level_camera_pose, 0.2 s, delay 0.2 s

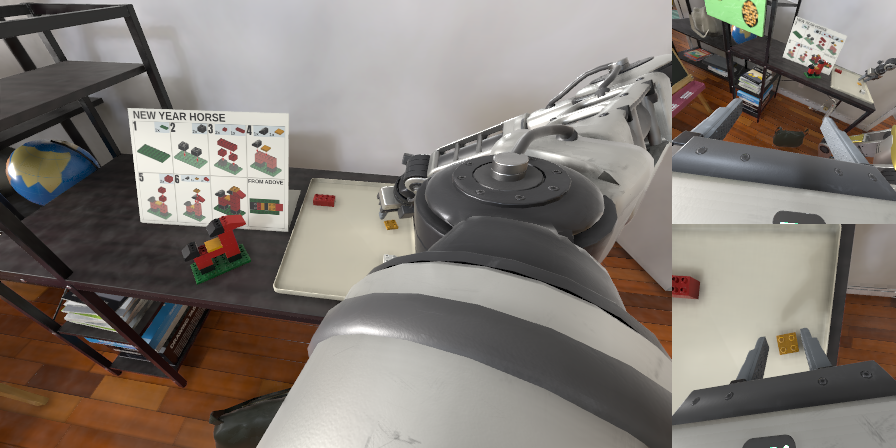R 151 481 565, -8 88 46, 98 0 17, 46. L -436 252 -303, -9 34 94, 99 -4 11, 110. Base. Head -62 43. Camera 528, 0 68 74, 100 0 0
R538620391492588546598500517046 L391563174491534594599496511110 B500500500 E500500

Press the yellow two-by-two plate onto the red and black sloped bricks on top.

R538626391492588546599500517046
